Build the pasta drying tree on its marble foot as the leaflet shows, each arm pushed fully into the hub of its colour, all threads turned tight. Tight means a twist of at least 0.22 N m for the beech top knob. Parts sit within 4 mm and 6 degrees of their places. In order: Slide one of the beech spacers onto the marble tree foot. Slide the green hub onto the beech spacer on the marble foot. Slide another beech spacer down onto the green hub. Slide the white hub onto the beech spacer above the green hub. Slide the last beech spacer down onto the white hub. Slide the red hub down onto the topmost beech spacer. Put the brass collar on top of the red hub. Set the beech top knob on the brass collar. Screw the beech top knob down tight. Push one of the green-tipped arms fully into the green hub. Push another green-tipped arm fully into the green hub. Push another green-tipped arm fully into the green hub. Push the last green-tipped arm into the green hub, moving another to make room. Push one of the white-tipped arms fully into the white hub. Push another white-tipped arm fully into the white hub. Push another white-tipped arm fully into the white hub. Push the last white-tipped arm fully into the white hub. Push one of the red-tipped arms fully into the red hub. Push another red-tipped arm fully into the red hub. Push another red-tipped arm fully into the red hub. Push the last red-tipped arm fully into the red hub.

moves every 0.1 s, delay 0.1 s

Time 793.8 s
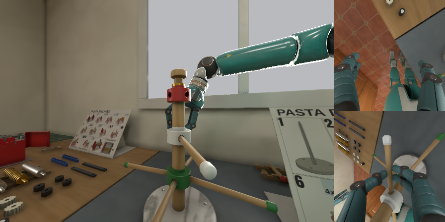C500 R506514341451587493587550505008t500488644i512512646m488513646e600461310 L421516273501600500586499551126t500575645i512426647m488426647e384465209 E469500

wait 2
Rt500503499i500498499m500498499
Rt500501500i500499500m500499500
Rt500498500i500502500m500502500
Rt500497500i500503500m500503500
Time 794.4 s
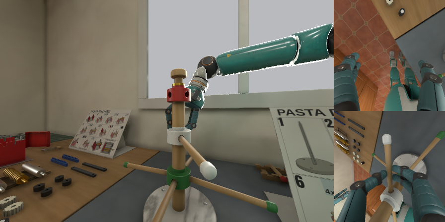C500 R506514341451587492587550505009t500487645i512513647m488513646e600461310 L421516273501600500586499551126t500575645i512426647m488426647e384465209 E469500

Rt500496500i500504500m500504500
R500500501t500495500i500505500m500504500
Ri500505500m500504500
Rt500497500
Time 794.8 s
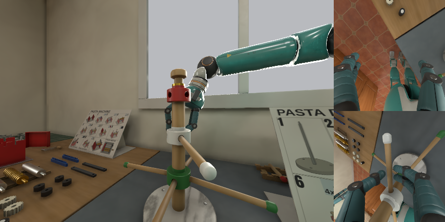C500 R506514341451587492587549505018t500482645i512517646m488517646e600461310 L421516273501600500586499551126t500575645i512426647m488426647e384465209 E469500

hold
Rt500498501
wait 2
R503495501
R506489502
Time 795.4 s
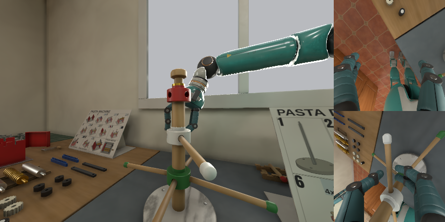C500 R506514341451587492587549505024t500479646i512520646m488519646e600461310 L421516273501600500586499551126t500575645i512426647m488426647e384465209 E469500

R509484503
R513482505499502500500
R527485510494516498500
R542492515488532497500
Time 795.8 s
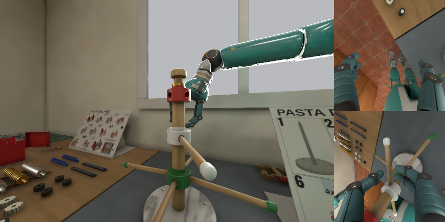C500 R511507343451587493587549500024t500479646i512520646m488519646e602459308 L421516273501600500586499551126t500575645i512426647m488426647e384465209 E469500

R551505513486538497500
R555517510485539497500
R555522506485537497500
R555522504485536498500
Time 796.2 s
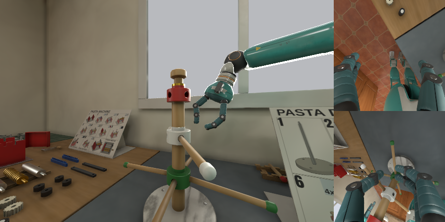C500 R534511348453588502572539443024t500479646i512520646m488519646e614458298 L421516273501600500586499551126t500575645i512426647m488426647e384465209 E469500

R556520502486535498500
R557519499486534498500
R557517498486533498500
R557516497487533498500
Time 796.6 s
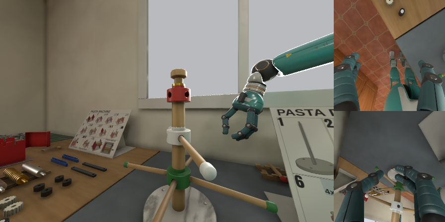C500 R559520348457590506531521407024t500479646i512520646m488520646e625456285 L421516273501600500586499551126t500575645i512426647m488426647e384465209 E469500

R556515496487532498500
R557515496487532497500e510498479
R557514495488532497500e509499481
R557513494488532498500
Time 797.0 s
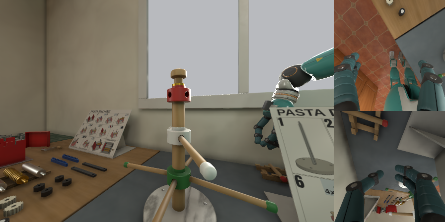C500 R585526346463593508482502402024t500479646i512520646m488520646e630455275 L421516273501600500586499551126t500575645i512426647m488426647e384465209 E469500

R558512493488531498500
R558512492489531497500
R557510492489532497500
R557510491489533497500
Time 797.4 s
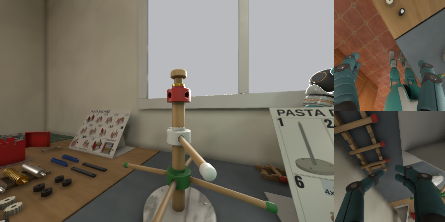C500 R611532343470595508438487423024t500479646i512520646m488520646e632453268 L421517274501600500586499551126t500575645i512426647m488426647e384465209 E469500

R558510491490533496500
R558509491491533496500e501502499
R558509490491534496500
R557509489491535496500
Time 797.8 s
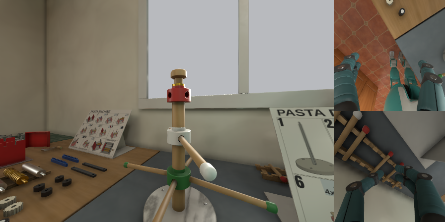C500 R637536339478597507408481466024t500479646i512520646m488520646e633452267 L421517274501600500586499551126t500575645i512426647m488426647e384465209 E469500

R557510489491539495500
R552511490492540494500
R536510492495532495500
R519508496497523497500
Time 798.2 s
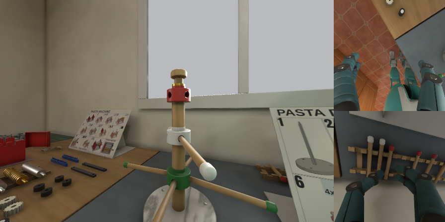C500 R660540334487599505404487525024t500479646i512520646m488520646e631454272 L421516273501600500586499551126t500575645i512426647m488426647e384465209 E469500

R509505498498514498500
R504503499499506499500
hold
hold
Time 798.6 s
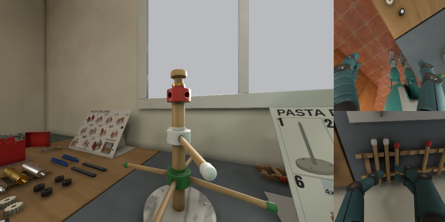C500 R664542333490599504410489542024t500479646i512520646m488520646e631455274 L421516273501600500586499551126t500575645i512426647m488426647e384465209 E469500

hold
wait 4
R500510500t500505500i500495500m500496501
R501520500
R501523500t500505500i500495500m500496500
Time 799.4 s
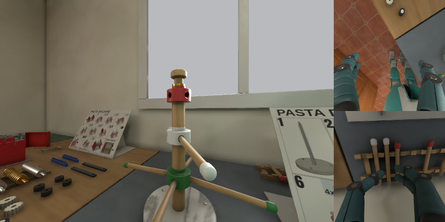C500 R664545333490599504410489542020t500481646i512518647m488518647e631456275 L421516274501600500586499551126t500575645i512426647m488426647e384465209 E469500

R501521500t500504499i500498499
R500517499t500501500i500499500
R499513499m500499500
R499509500
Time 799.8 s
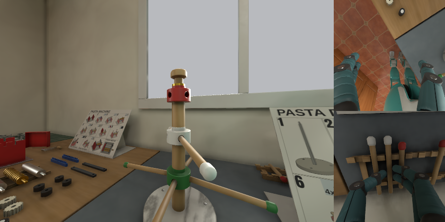C500 R664554333490599504410489542013t500485645i512515646m488515646e630459279 L421516273501600500586499551126t500575645i512426647m488426647e384465209 E469500

R499507501
hold
hold
hold
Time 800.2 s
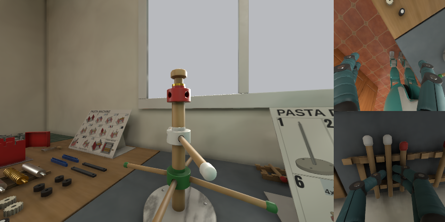C500 R664556333490599504410489541012t500484646i512514646m488514646e629461281 L421516273501600500586499551126t500575645i512426647m488426647e384465209 E469500

R500501500t500505500i500496500m500496500
hold
R500501500t500505500i500496500m500496500
Rt500502498i500499499m500499499
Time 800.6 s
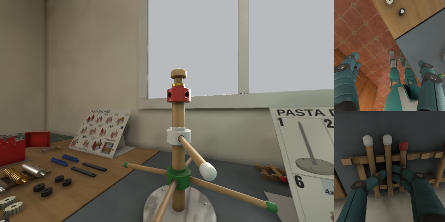C500 R664556333490599504410489541009t500487646i512513647m488513647e629461281 L421516273501600500586499551126t500575645i512426647m488426647e384465209 E469500

Rt500505497i500496498m500496498
Rt500508496i500495497m500494497
Ri500495498
Rm500495498
hold
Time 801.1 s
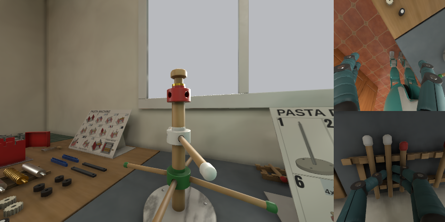C500 R664556333490599504410489541008t500487645i512512646m488512646e629461281 L421516273501600500586499551126t500575645i512426647m488426647e384465209 E469500

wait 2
R500495500
R501489499
R501487499
R501489500
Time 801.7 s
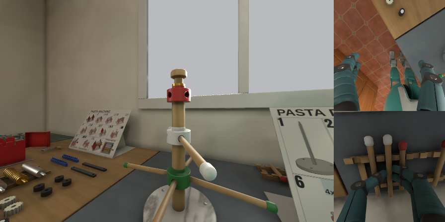C500 R664554333490599504410489542008t500487645i512512646m488512646e630460279 L421516273501600500586500551126t500575645i512426647m488426647e384465209 E469500

R501493500
hold
hold
hold
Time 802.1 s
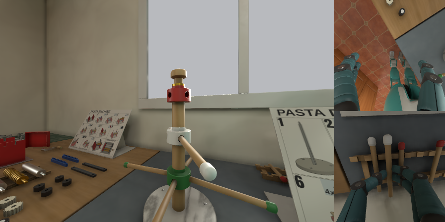C500 R665551333490599504410489542008t500487645i512512646m488512646e630458278 L421516273501600500586499551126t500575645i512426647m488426647e384465209 E469500

hold
Re502502496
hold
R500499501
R501499500500500499500e503502495
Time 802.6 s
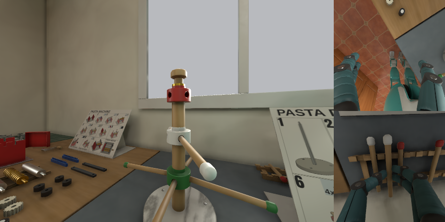C500 R665551333490599504410489542008t500487645i512512646m488512646e631459277 L421516273501600500586499551126t500575645i512426647m488426647e384465209 E469500

Re504503493
hold
Re502503496
hold
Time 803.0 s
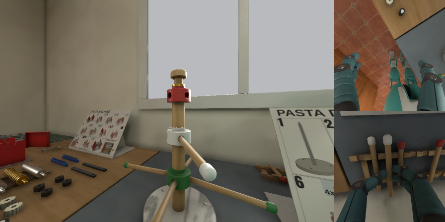C500 R665551333491599504410490542008t500487645i512512646m488512646e632460275 L421517274501600500586499551126t500575645i512426647m488426647e384465209 E469500

Re503505494
hold
R500499500e504506494
Re503505495
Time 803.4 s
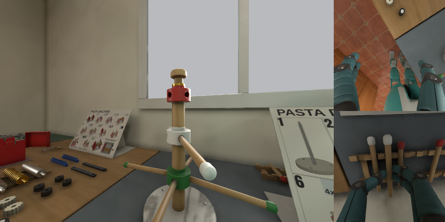C500 R665551333491599504410490542008t500487645i512512646m488512646e633462274 L421516273501600500586499551126t500575645i512426647m488426647e384465209 E469500

hold
hold
R500500501
hold
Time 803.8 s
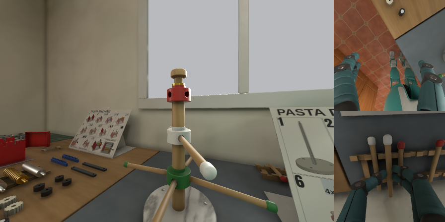C500 R665551333491599504410490542008t500487645i512512646m488512646e634463272 L421516273501600500586499551126t500575645i512426647m488426647e384465209 E469500

R500499500501499500500
R498496499501490500500
R495491498502478499500e502494494
R485484501503467499500e501488492
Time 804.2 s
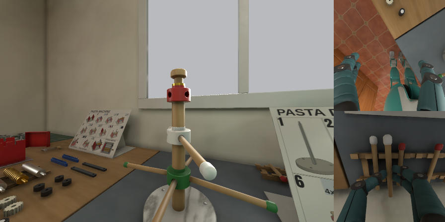C500 R664550333490599505406489531008t500487645i512512646m488512646e634463271 L421516273501600500586500551126t500575645i512426647m488426647e384465209 E469500

R473479505504458500500
R461476511505453500500
R455475515505454500500
R451476517505457500500
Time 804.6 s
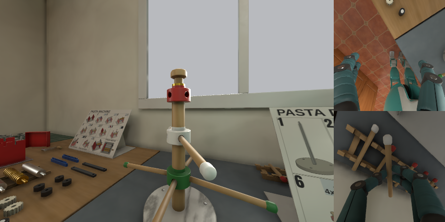C500 R651540336489599505406491467008t500487645i512512646m488512646e635459266 L421516273501600500586500551126t500575645i512426647m488426647e384465209 E469500

R449477517505460501500
R448479517505462501500e499502505
R447480517505464501500
R446481516505465500500
